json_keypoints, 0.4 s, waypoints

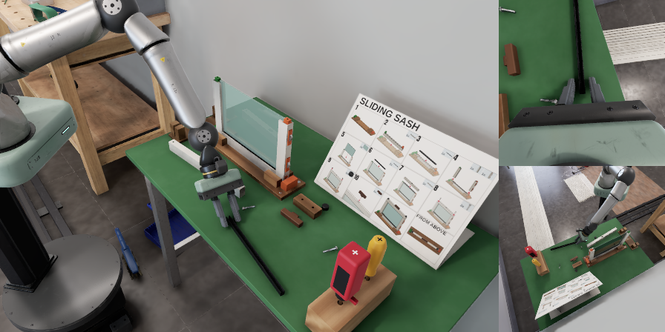R 668 -52 16, 39 -47 -79, -77 -64 0, 27. Base. Camera 834 -702 742, -14 76 -63, 98 18 0
{"arm": {"points": [621.6, 3.8, 111.0, 686.4, -37.2, 15.8, 650.2, -67.4, 15.8]}, "base": [0.0, 0.0, 0.000]}

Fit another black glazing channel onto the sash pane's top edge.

{"arm": {"points": [621.5, 3.8, 111.1, 684.6, -38.6, 15.8, 651.9, -66.0, 15.9]}, "base": [-0.1, 0.0, 0.000]}
